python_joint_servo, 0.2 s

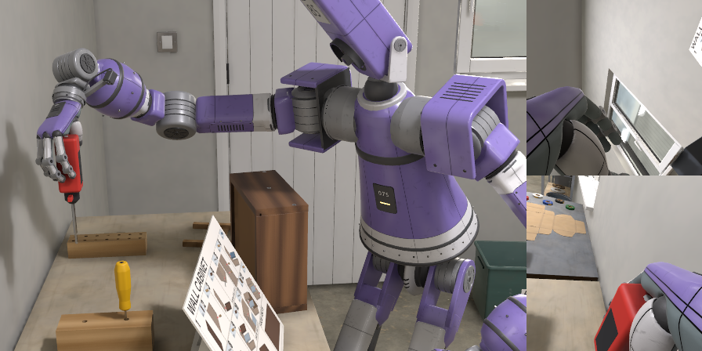R joints 103 55 -42 66 87 -85 -4, 596 -367 394, -4 26 -96, 96 27 4, 31, tips -6 22 120, 24 63 124, 6 73 126, -15 67 122. L joints 4 45 -37 91 -116 -73 142, 386 298 63, 96 15 -26, -27 9 -96, 34, tips 15 -22 124, 21 -71 125, 4 -72 126, -13 -72 121. Torso joints 447. Base. Camera 1379 771 791, -73 -62 -29, -64 77 -1
right.servo_j([1.793, 0.968, -0.735, 1.159, 1.517, -1.482, -0.075])
right.gripper.move(0.031)
right.move_thumb(-0.006, 0.022, 0.120)
right.move_index(0.024, 0.063, 0.124)
right.move_middle(0.006, 0.073, 0.126)
right.move_ring(-0.015, 0.067, 0.122)
left.servo_j([0.066, 0.780, -0.638, 1.594, -2.033, -1.273, 2.473])
left.gripper.move(0.034)
left.move_thumb(0.015, -0.022, 0.124)
left.move_index(0.021, -0.071, 0.125)
left.move_middle(0.004, -0.072, 0.126)
left.move_ring(-0.013, -0.072, 0.121)
torso.move(0.447)
base.move(0.000, 0.000, 0.000)

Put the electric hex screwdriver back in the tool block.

right.servo_j([1.714, 0.990, -0.725, 1.204, 1.524, -1.426, -0.074])
right.gripper.move(0.017)
right.move_thumb(0.008, 0.069, 0.101)
right.move_index(0.020, 0.041, 0.114)
right.move_middle(0.005, 0.054, 0.119)
right.move_ring(-0.012, 0.059, 0.119)
left.servo_j([0.003, 0.861, -0.561, 1.800, -1.860, -1.139, 2.343])
left.gripper.move(0.035)
